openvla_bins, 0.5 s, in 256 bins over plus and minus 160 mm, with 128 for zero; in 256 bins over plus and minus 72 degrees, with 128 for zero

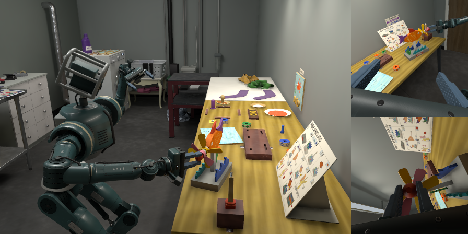R 86 159 1187, 87 -14 47, -5 93 36, 26. L -179 -193 1744, 61 48 -63, -76 58 -29, 110. Base. Camera 709, -3 -95 -32

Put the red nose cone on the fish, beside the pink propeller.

131 126 135 128 128 128 1 128 128 128 128 128 128 255 128 128 128
